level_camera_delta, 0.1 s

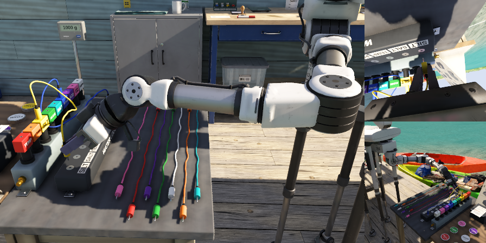R -263 378 606, -79 61 3, -4 0 -100, 13. Base. Camera 479, 0 46 89, 100 1 0

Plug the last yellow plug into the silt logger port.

R500505500500500500494 B500500500
